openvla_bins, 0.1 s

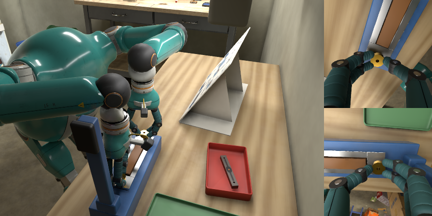R -102 164 651, -2 83 55, -19 54 -82, 16, tips 0 -18 145, 12 16 145, -12 15 146. L -54 70 796, -2 84 55, -100 1 -5, 16, tips 0 18 145, 12 -15 146, -12 -15 146. Base. Camera 588, 2 -84 -55

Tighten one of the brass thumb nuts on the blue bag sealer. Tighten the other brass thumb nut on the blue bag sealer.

128 128 128 126 164 151 3 128 123 130 128 131 129 128 131 129 128 128 128 127 163 151 2 128 133 131 128 125 129 128 125 129 128 128 128
